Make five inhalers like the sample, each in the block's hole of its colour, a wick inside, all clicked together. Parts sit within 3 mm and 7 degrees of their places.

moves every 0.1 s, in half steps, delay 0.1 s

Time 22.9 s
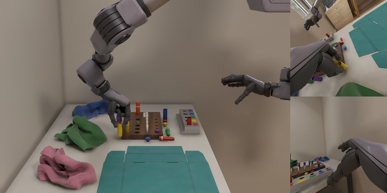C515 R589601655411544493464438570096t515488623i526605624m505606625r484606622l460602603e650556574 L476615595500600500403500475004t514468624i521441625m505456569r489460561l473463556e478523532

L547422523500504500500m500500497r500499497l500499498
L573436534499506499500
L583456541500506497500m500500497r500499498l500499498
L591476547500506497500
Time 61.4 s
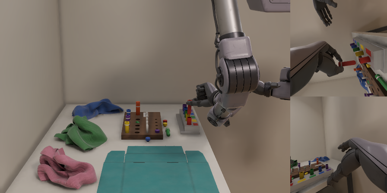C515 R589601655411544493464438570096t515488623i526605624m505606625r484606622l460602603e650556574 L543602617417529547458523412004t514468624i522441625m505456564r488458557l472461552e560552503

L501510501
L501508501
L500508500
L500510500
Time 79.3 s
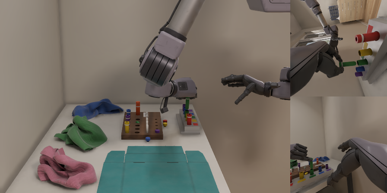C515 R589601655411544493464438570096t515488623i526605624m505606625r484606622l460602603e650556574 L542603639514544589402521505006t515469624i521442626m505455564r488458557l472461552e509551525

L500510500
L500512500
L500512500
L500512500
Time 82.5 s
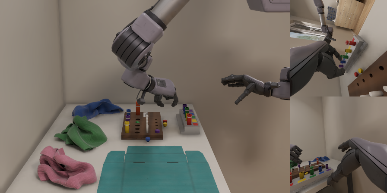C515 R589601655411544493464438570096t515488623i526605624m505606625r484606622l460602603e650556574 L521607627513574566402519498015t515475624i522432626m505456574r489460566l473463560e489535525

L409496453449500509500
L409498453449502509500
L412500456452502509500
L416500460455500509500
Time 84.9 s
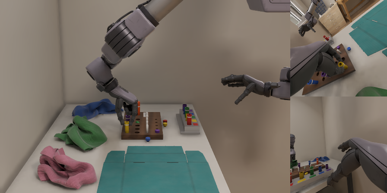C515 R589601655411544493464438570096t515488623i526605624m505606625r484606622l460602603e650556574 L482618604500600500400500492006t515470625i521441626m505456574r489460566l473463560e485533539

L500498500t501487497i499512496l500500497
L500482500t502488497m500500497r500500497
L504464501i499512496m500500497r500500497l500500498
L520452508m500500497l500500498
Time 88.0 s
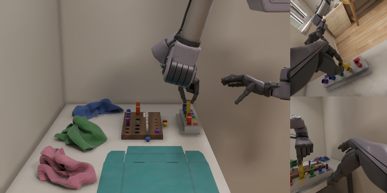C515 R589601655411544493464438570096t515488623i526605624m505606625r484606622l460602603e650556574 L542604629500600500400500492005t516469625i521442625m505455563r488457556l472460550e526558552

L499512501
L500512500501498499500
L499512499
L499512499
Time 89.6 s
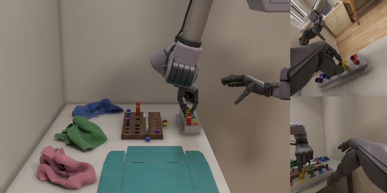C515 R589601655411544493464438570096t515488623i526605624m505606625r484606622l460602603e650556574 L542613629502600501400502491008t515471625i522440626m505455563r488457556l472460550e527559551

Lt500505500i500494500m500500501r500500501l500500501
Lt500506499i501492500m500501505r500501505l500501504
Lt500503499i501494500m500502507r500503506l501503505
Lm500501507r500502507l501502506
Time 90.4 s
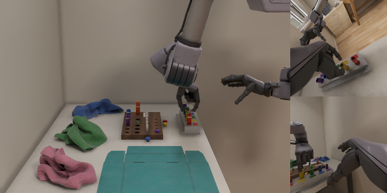C515 R589601655411544493464438570096t515488623i526605624m505606625r484606622l460602603e650556574 L542611629502600502400502491016t516475624i522432625m505457573r489460565l473462558e527559551

L424488518499480501500
L408492522500474500500
L404494524500472500500
L401496524500472500500
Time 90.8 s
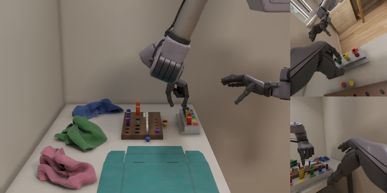C515 R589601655411544493464438570096t515488623i526605624m505606625r484606622l460602603e650556574 L529608633502600501402502479016t516475624i522432625m505457574r489460566l473462559e514554551

L403496525500472500500
L404496524499472501500
L404496524499472501500
L404498524500474503500
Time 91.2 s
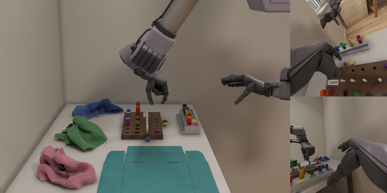C515 R589601655411544493464438570096t515488623i526605624m505606625r484606622l460602603e650556574 L508607638502600500408501460016t516475624i522432625m505457574r489460566l473462559e501546553

L404498524501474501500
L408500522501474501500
L422502519499478501500
L438504515499482501500
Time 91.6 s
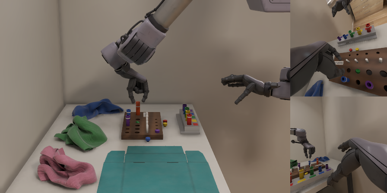C515 R588601655411544493464438570096t515488623i526605624m505606625r484606622l460602603e650556574 L489606642501600500418501443016t516475624i522432625m505457574r489460566l473462559e494540557

L462506510500488503500
L483510503
L499510501
hold
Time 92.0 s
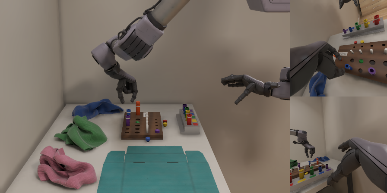C515 R588601655411544493464438570096t515488623i526605624m505606625r484606622l460602603e650556574 L480608645500600500423500436016t516475624i522432625m505457574r489460566l473462559e493538561

hold
L500504497
L506518494
L508532491
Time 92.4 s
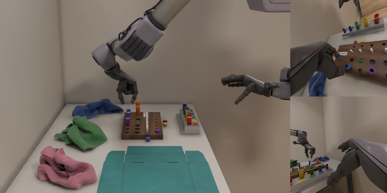C515 R588601655411544493464438570096t515488623i526605624m505606625r484606622l460602603e650556574 L480609645500600500423500436016t516475624i522432625m505457574r489460566l473462559e493539562

L508536494
L503532497i500501500
L500522500t500497500i500504500
L500516500
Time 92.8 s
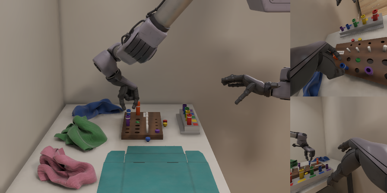C515 R589601655411544493464438570096t515488623i526605624m505606625r484606622l460602603e650556574 L481614643500600500423500436016t516475624i522432625m505457574r489460566l473462559e496540563

L500510500t500497500i500504500
Lt499497500i499504500
Li499504500
L500500500t500497500i500505500
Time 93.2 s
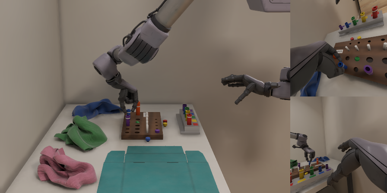C515 R589601655411544493464438570096t515488623i526605624m505606625r484606622l460602603e650556574 L481617643500600500423500436009t515472624i522438625m505457574r489460566l473462559e497541564

Lt500497501i499505500
Lt500501501i500501500
Lt501497499i500504498m500500499r500500499
Lt501492497i499507497m500500497r500500497l500500497
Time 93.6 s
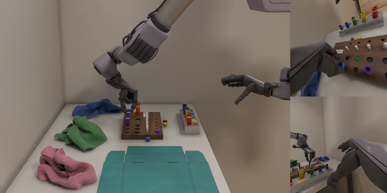C515 R589601655411544493464438570096t515488623i526605624m505606625r484606622l460602603e650556574 L481617643500600500423500436007t515471625i521441626m505457574r489460566l473462559e497541564

hold
Lt501491498i499508498m500500497r500500497
Lm500500497r500500497l500500498
Lm500500497l500500498
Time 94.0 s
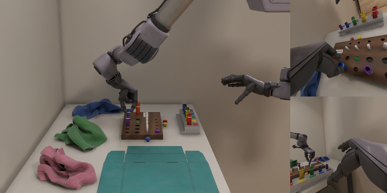C515 R589601655411544493464438570096t515488623i526605624m505606625r484606622l460602603e650556574 L481618643500600500423500436005t514469624i521442625m505457571r489460563l473462557e497541564

Li499509497m500500497r500500497l500500498
L500498500m500500497l500499498
L500482500t502491497m500500497r500499497l500499498
L503464500i499509496m500500497l500499498
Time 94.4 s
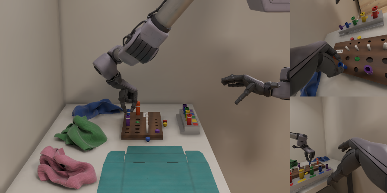C515 R589601655411544493464438570096t515488623i526605624m505606625r484606622l460602603e650556574 L481617643500600500423500436004t514469624i521442626m505457567r489460559l473462554e497541564

L518452504r500499498l500499498
L544450506m500499498r500499499
L571456510500498497500t502490498i499509497r500499499l500499499
L586468512500496497500i499510497m500499499r500499499
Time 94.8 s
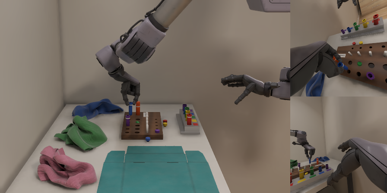C515 R588601655411544493464438570096t515488623i526605624m505606625r484606622l460602603e650556574 L485609644499600500423499436004t514469624i521443625m505456564r488458557l472460551e494540559

L595476514500494500500r500499499
L598480514500496500500
L599484516500496500500i499510496
L599486516501496499500
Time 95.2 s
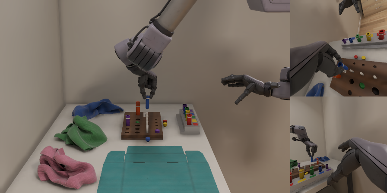C515 R589601655411544493464438570096t515488623i526605624m505606625r484606622l460602603e650556574 L501603646500600500425500434005t514469624i521442626m505455563r488457556l472460551e501546554

L598490514501496499500
L595490514500496500500
L594492516
L589494514499496499500t503489497
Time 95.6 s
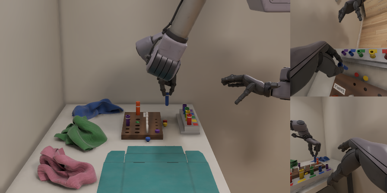C515 R588601655411544493464438570096t515488623i526605624m505606625r484606622l460602603e650556574 L524600650500600500427500432005t514469624i521443625m505455563r488457556l472460551e516554555

L572498512
L552502509500498500500
L530510504
L511514500
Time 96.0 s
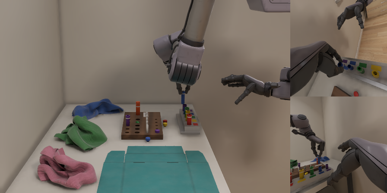C515 R589601655411544493464438570096t515488623i526605624m505606625r484606622l460602603e650556574 L540600652500600500429500430005t514469624i521443625m505455563r488457556l472460551e532559558

L499510499
hold
L500502500
hold
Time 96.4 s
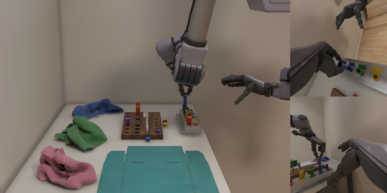C515 R589601655411544493464438570096t515488623i526605624m505606625r484606622l460602603e650556574 L541602652500600500429500430005t514469624i521443625m505455563r488457556l472460551e533559558

hold
L503502500
L504504499
L504508499
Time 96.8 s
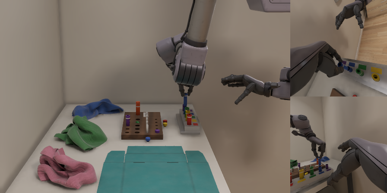C515 R588601655411544493464438570096t515488623i526605624m505606625r484606622l460602603e650556574 L541602652500600500429500430005t514469624i521443625m505455563r488457556l472460551e534559558

L500510500
L500512500
L500512500
L500512500
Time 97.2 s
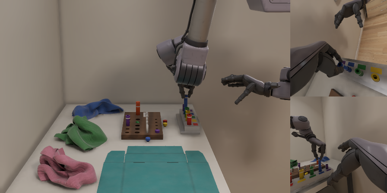C515 R588601655411544493464438570096t515488623i526605624m505606625r484606622l460602603e650556574 L542604652500600500429500430005t514469624i521443625m505455563r488457556l472460551e534559558

L500512500
L501512501
L500512500
L500510500
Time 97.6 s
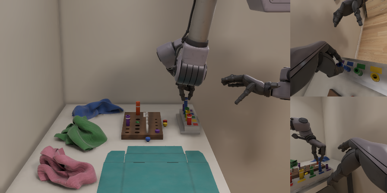C515 R589601655411544493464438570096t515488623i526605624m505606625r484606622l460602603e650556574 L542607652500600500429500430005t514469624i521443625m505455563r488457556l472460551e535559558

L500512500
L501512499
L500512500
L500512500
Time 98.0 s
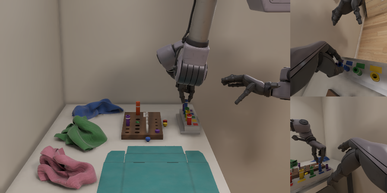C515 R589601655411544493464438570096t515488623i526605624m505606625r484606622l460602603e650556574 L542609652500600500428500430005t514469624i521443625m505455563r488457556l472460551e535559558

L500512500
L501512499t503489497i499509497
L500512500t502495499i500504499
L500510500t500501500i500500499
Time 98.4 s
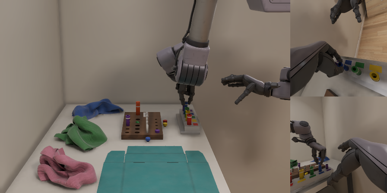C515 R589601655411544493464438570096t515488623i526605624m505606625r484606622l460602603e650556574 L542612652500600500429500430005t514469624i521442626m505455563r488457556l472460551e536560558

L500506500i500500499
L500506500t500501500
L500506500i500499500
Lt500501500
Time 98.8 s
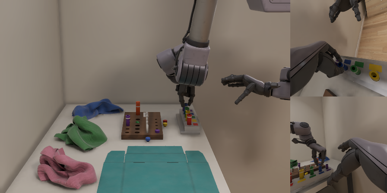C515 R589601655411544493464438570096t515488623i526605624m505606625r484606622l460602603e650556574 L542613652500600500428500430007t514471624i522441625m505455563r488457556l472460551e536560558

Lt500505500i501494501m500500501r500500501l500500501
Lt501506500i501492500m500501505r500501505l500501504
Lt501504500m500502507l500501504
Lt501500500m500501507r500501505l500501505
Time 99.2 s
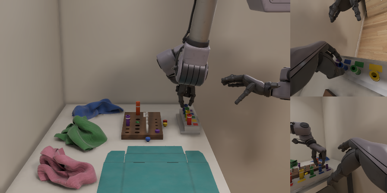C515 R589601655411544493464438570096t515488623i526605624m505606625r484606622l460602603e650556574 L542614652500600500429500430015t515475624i522434625m505456566r488458559l472461554e536560558

L500490500t500499500m500500506r500501505l500501504
L500474500r500501505l500501503
L480468492500502500500r500501503l500501502
L452476478500506500500m500500501
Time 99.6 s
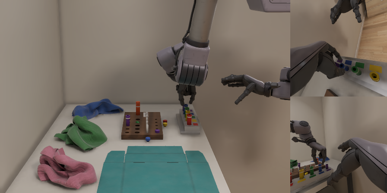C515 R589601655411544493464438570096t515488623i526605624m505606625r484606622l460602603e650556574 L542610652500600500428500430015t515475624i522432625m505457573r489459565l473462558e536560558

L425488466500508500500
L410494460500510500500r500500501
L405496457500512500500
L402496457500512500500
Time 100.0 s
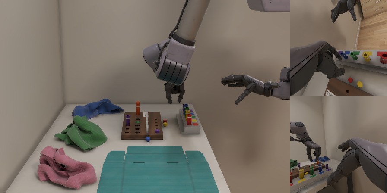C515 R589601655411544493464438570096t515488623i526605624m505606625r484606622l460602603e650556574 L526608645500600500424500435015t515475624i522432625m505457574r489460566l473462559e521557553

L402496457500512500500
L403496456500512500500
L403496456500512500500
L405498457499512499500
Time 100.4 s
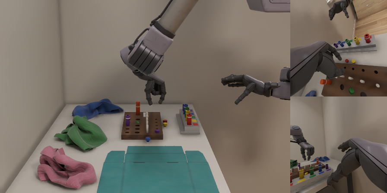C515 R589601655411544493464438570096t515488623i526605624m505606625r484606622l460602603e650556574 L506607636500600500419500442015t515475624i522432625m505457574r489460566l473462559e500547546

L408500460499512499500
L410500460500510500500
L425500466500508500500
L439502471500508500500
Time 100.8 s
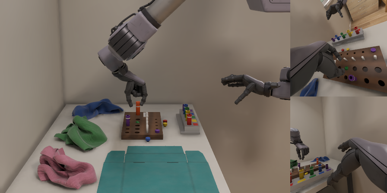C515 R589601655411544493464438570096t515488623i526605624m505606625r484606622l460602603e650556574 L487607628500600500415500448015t515475624i522432625m505457574r489460566l473462559e487535544

L463506484
L483512492
L499512499
hold
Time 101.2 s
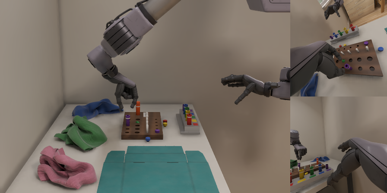C515 R588601655411544493464438570096t515488623i526605624m505606625r484606622l460602603e650556574 L481608625500600500413501450015t515475624i522432625m505457574r489460566l473462559e483531544

hold
hold
hold
L503516494
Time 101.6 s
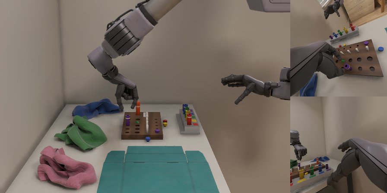C515 R589601655411544493464438570096t515488623i526605624m505606625r484606622l460602603e650556574 L481609625500600500413500450015t515475624i522432625m505457574r489460566l473462559e484532545

L506532491
L504538493
L501532499t500498500
L500524500t500495500i500503500
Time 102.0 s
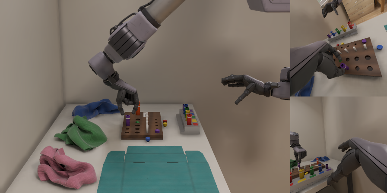C515 R589601655411544493464438570096t515488623i526605624m505606625r484606622l460602603e650556574 L481614623500600500413500450015t515475624i522432625m505457574r489460566l473462559e486535545

L500516500
L500508500t500496500i500503500
L500504500t500496500i500503500
Lt500496500i500503500
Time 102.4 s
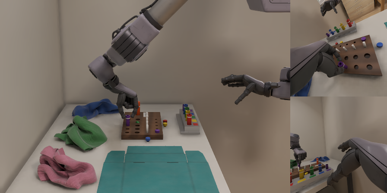C515 R589601655411544493464438570096t515488623i526605624m505606625r484606622l460602603e650556574 L481617623500600500413500450008t515470624i522435625m505457574r489460566l473462559e488537547

Lt500496500i500504500
Lt500496500i500504500
Lt500498499i500501499
L500498500t501494498i500505498m500500499r500500498l500500499
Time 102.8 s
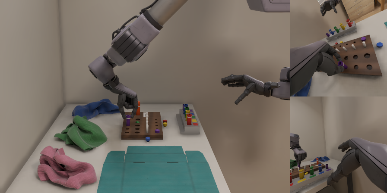C515 R589601655411544493464438570096t515488623i526605624m505606625r484606622l460602603e650556574 L482617623500600500413500450004t515467625i522438626m505457574r489460566l473462559e489537547

L500482500t501490497i499509497m500500497r500500497l500500497
L503464503t501490497i499510497r500500497
L517452514499502501500i499510497m500500497r500500497l500500498
L539452526t502490497m500500497r500500497l500500498
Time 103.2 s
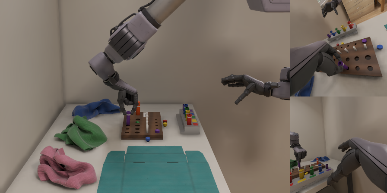C515 R589601655411544493464438570096t515488623i526605624m505606625r484606622l460602603e650556574 L482614624500600500413500450003t514465624i522439625m505457571r489460564l473462557e487535545

L563460542500504500500t503490497m500500497r500500497l500500498
L574468550m500500497r500500497l500500498
L583476555501504499500
L583480555m500500497r500499497l500499498
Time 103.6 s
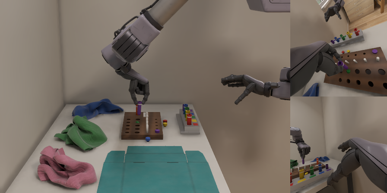C515 R589601655411544493464438570096t515488623i526605624m505606625r484606622l460602603e650556574 L495605632499600500412499452002t514465624i522439625m505457567r489460559l473462554e489537547

L584484557500504500500
L584486557500504500500
L583488555500504500500m500499498r500499499l500499499
L583490555500504500500
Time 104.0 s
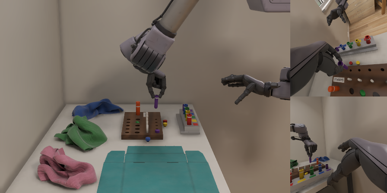C515 R589601655411544493464438570096t515488623i526605624m505606625r484606622l460602603e650556574 L512602644500600500411500455003t514465624i522439625m505457565r488459557l473461552e502547556

L584492557
L583494555500504500500
L579494554
L576496551500504500500
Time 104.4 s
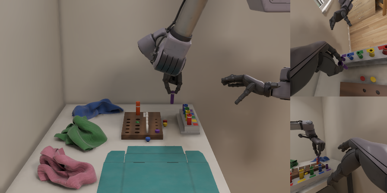C515 R589601655411544493464438570096t515488623i526605624m505606625r484606622l460602603e650556574 L529600655500600500410500457003t514465624i522439625m505456563r488458556l472461552e519552568

L563498542
L546502531500502500500
L523508517
L507514507
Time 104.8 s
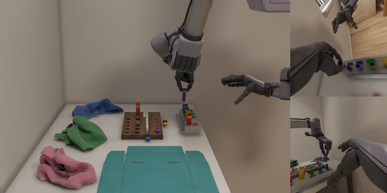C515 R589601655411544493464438570096t515488623i526605624m505606625r484606622l460602603e650556574 L541600664500600500409500459003t514465624i522439625m505456563r488458556l472461552e532553578

hold
hold
hold
hold
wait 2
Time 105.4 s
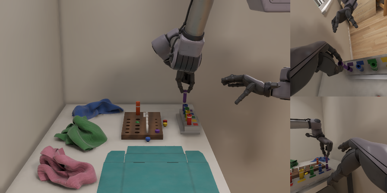C515 R589601655411544493464438570096t515488623i526605624m505606625r484606622l460602603e650556574 L541602664500600500409500459003t514465624i522439625m505456563r488458556l472461552e533552578

L500504497
L501506496
L501510496
L500510500
L500512500
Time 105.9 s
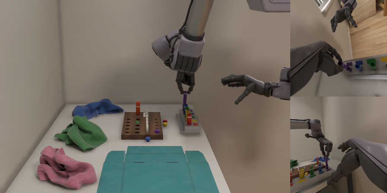C515 R589601655411544493464438570096t515488623i526605624m505606625r484606622l460602603e650556574 L541603663500600500409500459003t514465624i522439625m505456563r488458556l472461552e533553578

L500512500
L500512500
L500512500
L499510501500500497500
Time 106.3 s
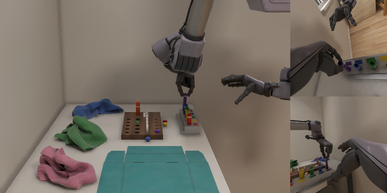C515 R589601655411544493464438570096t515488623i526605624m505606625r484606622l460602603e650556574 L541606663500600500409500459003t514465624i522439625m505456563r488458556l472461552e534553578

L499512499
L497512500
L500512500
L500512500500500497500
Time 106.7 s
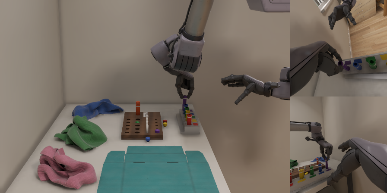C515 R589601655411544493464438570096t515488623i526605624m505606625r484606622l460602603e650556574 L541608663501600500409501459003t514465624i522439625m505456563r488458556l472461552e533553578

L499510501
L497512500
L500512500501500499500
L500512500
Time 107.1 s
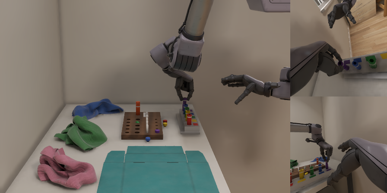C515 R589601655411544493464438570096t515488623i526605624m505606625r484606622l460602603e650556574 L541611663503600500409502459003t514465624i522439625m505456563r488458556l472461552e533552579

L499512499t502495499i500505499
L499508501t500499500i500501500
L500508500t500501500i500499500
L500506500
